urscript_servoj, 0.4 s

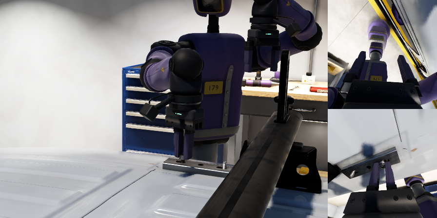R joints 82 34 -45 41 53 -106 60, 465 -313 1038, 0 0 -100, -89 -46 0, 12. L joints 110 6 -68 80 103 -115 81, 327 -30 1191, 0 0 -100, 0 -100 0, 68. Torso joints 412. Camera 1215 -697 1295, -89 40 -20, 41 91 2
servoj([1.4384, 0.5937, -0.7844, 0.7174, 0.9267, -1.8585, 1.0555]) # right
rq_move(210) # right
servoj([1.9199, 0.1006, -1.1869, 1.3971, 1.8037, -2.0136, 1.4069]) # left
rq_move(0) # left
set_torso([0.412])

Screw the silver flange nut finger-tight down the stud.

servoj([1.4097, 0.5657, -0.6598, 0.7122, 0.8189, -1.8868, 1.9165]) # right
rq_move(255) # right
servoj([1.9196, 0.1006, -1.1869, 1.3980, 1.8038, -2.0133, 1.4077]) # left
